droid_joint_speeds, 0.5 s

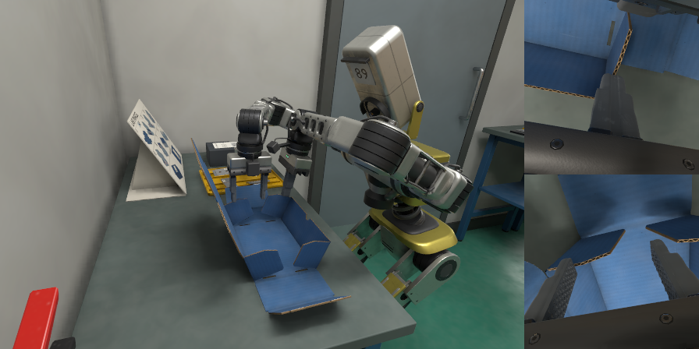R joints 110 12 -94 77 -72 94 -25, 469 -15 893, 2 0 -100, -100 0 -2, 73. L joints 119 14 -94 108 106 -85 93, 356 -15 891, 20 0 -98, 0 -100 0, 0. Torso joints 219. Base. Camera 661 690 1269, -29 -87 -39, -95 30 3

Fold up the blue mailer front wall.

[-0.05, 0.16, 0.07, 0.32, -0.06, -0.01, -0.56, 0.34, 0.03, 0.00, 0.06, 0.30, 0.21, 0.06, 0.29, 1.00, 0.000, 0.000, 0.000, 0.000]
